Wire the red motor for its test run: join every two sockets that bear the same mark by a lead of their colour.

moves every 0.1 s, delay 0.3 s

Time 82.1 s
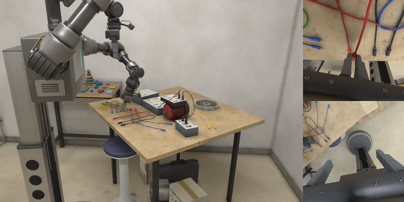C520 R458549551500600500511500401110e466471488 L450659647465594496521504402010e439557677

L516479546507498481500
L517480548507498480500
L517481548507498479500
L516482548507498479500
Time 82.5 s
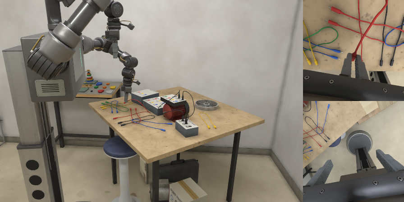C520 R458549551500600500511500401110e466471488 L456649664490599505525507404010e421549686

L516483548507498479500
L517484549507498479500
L517485549506498479500
L518485550505499479500
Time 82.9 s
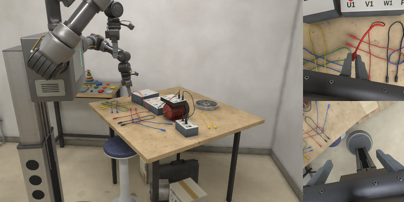C520 R458549551500600500511500401110e466471488 L462641683517597514530509405010e401546690

L518486550505499479500
L517487551505499479500
L517489551505499479500e486503498
L517492551505499479500
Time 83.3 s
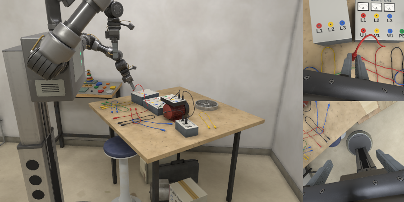C520 R458549551500600500511500401110e466471488 L469636702542588522535507406010e386544691

L517498551505499478500
L516505550504499479500
L512517536503500485500
L508525520502500491500
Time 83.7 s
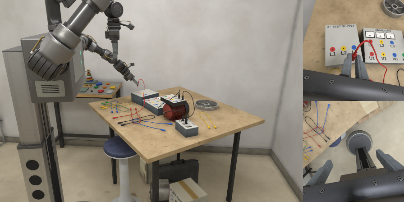C520 R458549551500600500510500401110e465471488 L475632723564571529538503408010e381545690

L504521506
hold
hold
hold
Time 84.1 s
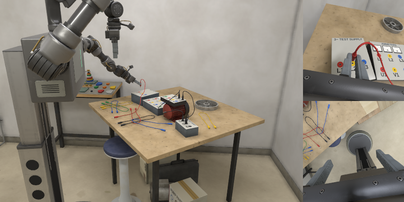C520 R458549551500600500511500401110e465471488 L479638736575558532539500408010e391550691

L500500499
hold
L499503504
L494506512
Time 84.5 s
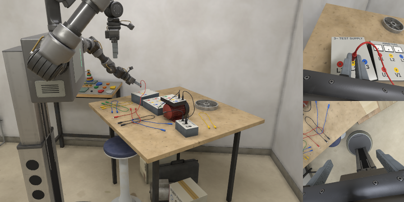C520 R458549551500600500511500401110e465471488 L479639735575557532539500408010e393551690

L490509517
L489510518
L493510513
L496511507
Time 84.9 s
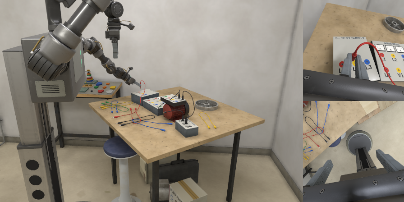C520 R458549551500600500511500401110e465471488 L478641738575557532539500408010e394552690

L499511502
L500510500
L501509499
L500508500
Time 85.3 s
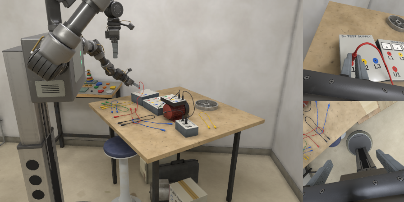C520 R458549551500600500511500401110e465471488 L475645743575557532539500408010e398556690

L500506500
L501505501
L502506500
L500510500
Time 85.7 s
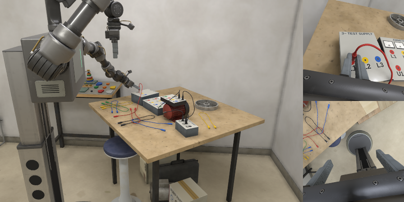C520 R458549551500600500511500401110e465471488 L475649743575557532539500408010e400559689

L500514499
L500519499
L500519499
L500519499
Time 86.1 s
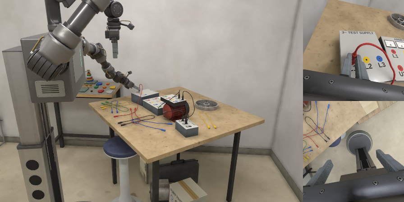C520 R458549551500600500511500401110e465471488 L476651743576557532539500408010e402562688

hold
hold
hold
L501507500
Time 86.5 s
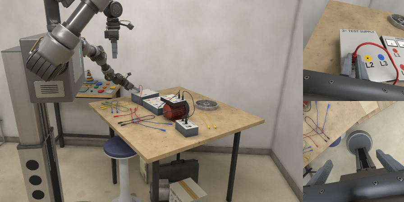C520 R457549550500600501511501401110e465471488 L475653743577555533539500408010e404566687

L501502500498501503516
L501501500
hold
L501499499
L498495497500500501500
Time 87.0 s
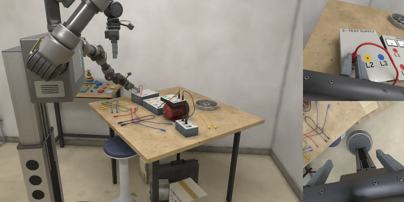C520 R458549551500600500511500401110e465471488 L475653743576556532539500408010e403565687

L489485493500499502500
L480474487499499504500
L472470474496500509500
L471474461493501513503e445457503
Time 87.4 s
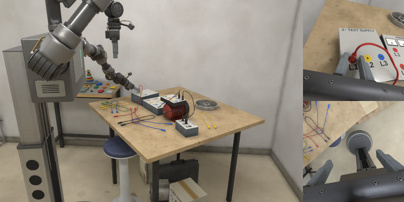C520 R458549551500600500510500401110e465471488 L476653743576557531538500408026e403564688

L473482452492501517500e454466500
Re503498501 L476491451492500519500e470476498
L480499452491500520500
L480504454491500521500
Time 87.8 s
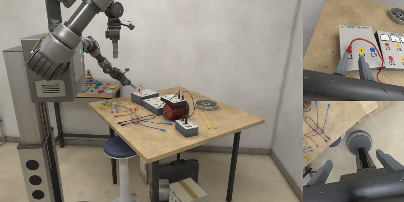C520 R458549552500600500511500401110e465471488 L467643734569566529539500408026e386548690

L481505454491500520500
L480506454491500520500
L480508453491500520500
L481509453491500521500
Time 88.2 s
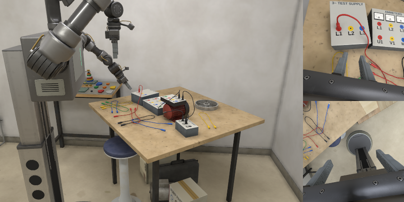C520 R458549551500600500511500401110e466470488 L458641716551584521539499408029e377541690

L482510452491500521500
L482511452491499521500
L481512452492499520500
L480513451492499520500
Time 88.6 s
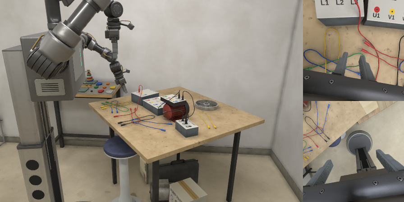C520 R458549551500600500511500401110e466470488 L451644698527596511539499408029e381542690

L480514449492500521500
L481516448491500521500
L481520448491500520500
L481524450492499519500e545524490
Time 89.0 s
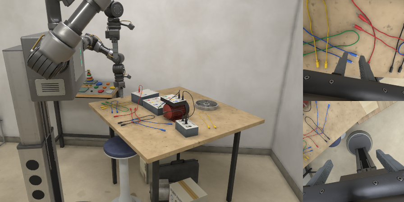C520 R458549551500600500511500401110e466470488 L444648679502600500540499408029e392546691

L485528460494499515500e540523489
L491527473497500509500
L495518488498500504500
L497508495
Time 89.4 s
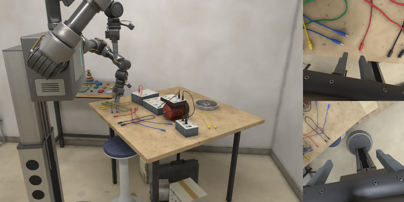C520 R458549551500600500511500401110e466470488 L436656660475596489541499409029e409554688

hold
hold
hold
L503505501498500506500
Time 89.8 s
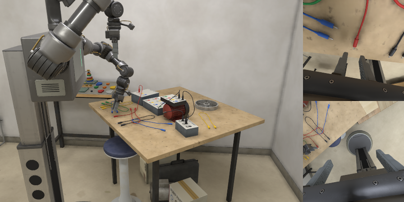C520 R458549551500600500511500401110e466471488 L434663653467593485541500409029e416560686

L505511502495500512500
L507518502493500516500
L507521502494500515500e542522477
L506522501496500511500e536518478
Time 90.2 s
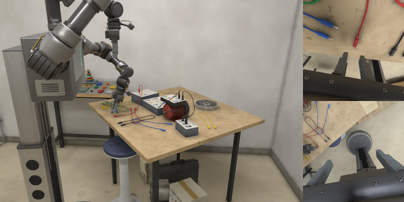C520 R458549551500600500511500401110e466471488 L434664653466593484541500409029e417560685

L503520501e524513484
L500513500
L499506500
hold
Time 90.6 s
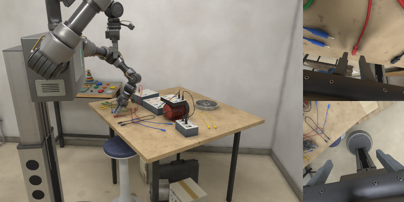C520 R458549551500600500511500401110e466471488 L437671654449583477541500409029e433568677

L500500500500500500471
hold
hold
hold
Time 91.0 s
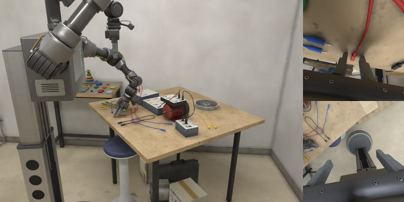C520 R458549551500600500511500401110e466471488 L437675654448582477541500409029e435570675

L500497500500500499500
L500482501498498497500
L499466502495496494500
L496456505493492491500
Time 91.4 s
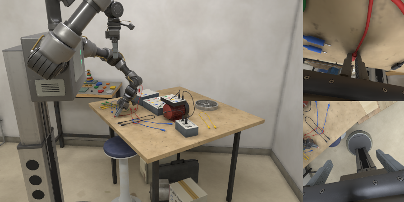C520 R458549551500600500511500401110e466471488 L437675654448582477541500409010e435570675

L493456508492489489500
L490459513492486488500
L489462516493484488500
L489464519494484488500
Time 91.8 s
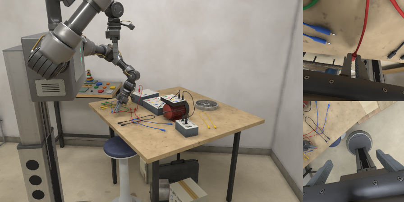C520 R458549551500600500511500401110e466471488 L437664654455584470545493411010e425562682

L488465522495484488500
L487465526497484488500
L487465531499483489500
L487466538501482489500
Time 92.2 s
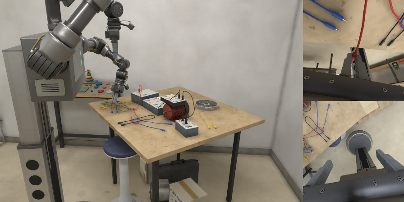C520 R458549551500600500511500401110e466471488 L433649660476587456559477423010e401550690

L488468544503482490500e447485492
L488472549506483491500
L490475552508485493500
L494478557510486494500
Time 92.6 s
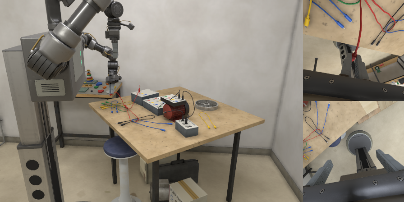C520 R458549551500600500511500401110e466471488 L428636672501587451571465438010e377540690

L502481558512487493500
L515484556514490492500
L529486550514494492500
L544491540513498492500e520508507
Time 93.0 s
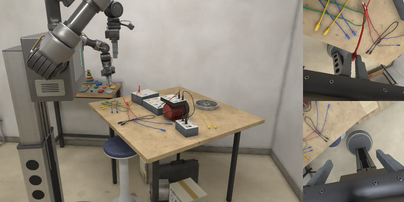C520 R458549551500600500511500401110e466471488 L423626692520590462578462451010e363536686

L554496530512501491500
L561500521512504492500
L561502515511505493500
L562503511511505493500
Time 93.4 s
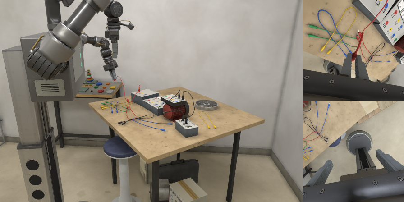C520 R458549551500600500511500401110e466471488 L432620712532593480579462452010e365536687

L562504510512505493500
L562504509513504493500
L562504510513503493500
L562504510514501493500
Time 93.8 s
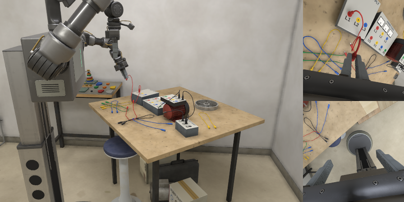C520 R458549551500600500510500401110e466471488 L455621720540591492572463442010e379540690

L561504511514500493500
L561504511515499493500e540510497
L562504512516497493500e542510494
L562504513517495493500
